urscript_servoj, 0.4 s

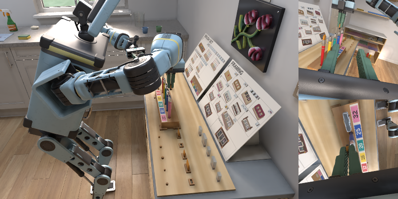R joints 139 31 -99 101 -70 90 -21, 479 -120 1056, -1 0 -100, -100 1 1, 5. L joints 75 93 -68 137 14 34 -120, 356 195 1066, 25 -97 4, -97 -25 1, 36. Torso joints 410. Base. Camera 318 -989 1559, 6 83 -55, 100 -9 -2
servoj([2.4336, 0.5356, -1.7238, 1.7586, -1.2144, 1.5640, -0.3681]) # right
rq_move(244) # right
servoj([1.3076, 1.6286, -1.1900, 2.3828, 0.2454, 0.6020, -2.0980]) # left
rq_move(172) # left
set_torso([0.410])
set_base([0.000, 0.000, 0.0000])

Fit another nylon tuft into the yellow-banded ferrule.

servoj([2.4197, 0.2929, -1.7049, 1.6263, -1.1932, 1.5304, -0.2632]) # right
rq_move(255) # right
servoj([1.3058, 1.6273, -1.1921, 2.3821, 0.2453, 0.6016, -2.1007]) # left
set_torso([0.411])
set_base([0.000, 0.000, 0.0001])
